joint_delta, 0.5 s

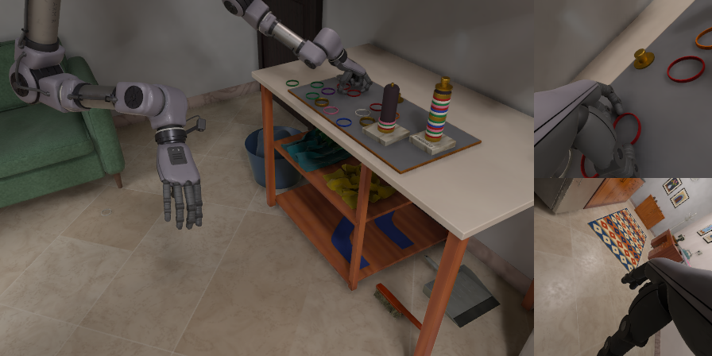R joints -28 12 126 158 72 -147, 299 -288 766, -8 -23 -97, 89 -46 3, 96, tips 15 -12 123, 26 105 124, 5 106 125, -16 106 122, -40 102 103. L joints -19 32 79 -6 -39 68, 322 568 674, 0 0 -100, -66 -75 0, 28, tips 16 -17 109, 24 -76 109, 5 -43 71, -11 -40 62, -27 -38 57. Torso joints 468. Base. Camera 855 -779 1363, -45 66 -59, 84 54 -4

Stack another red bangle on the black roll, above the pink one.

R500501500500500500500t500500500i500500500m500500500r500500500l500500500 L501499498499502500484t499497500i500503499m500499496r500499497l500499498 B500500500
